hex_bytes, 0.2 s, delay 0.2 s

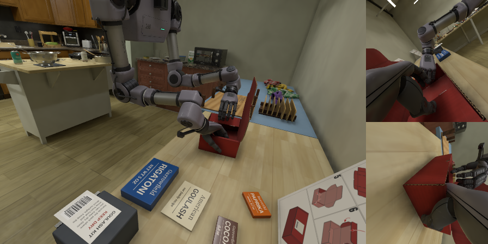R 183 395 577, 60 74 -30, 36 8 93, 6, tips 15 39 123, 22 60 124, 5 59 125, -12 58 121, -31 60 109. L 217 324 743, -13 93 -35, 32 37 87, 44, tips 15 -19 124, 23 -78 126, 5 -78 125, -14 -78 121, -35 -78 110. Base. Camera 1241, 3 44 90, 100 -7 0

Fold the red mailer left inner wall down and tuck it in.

800800800800800800FFF80080080080080080080080080080080080080080080080080080080080080083680181C80B800800800800800800800800800800800800800800800
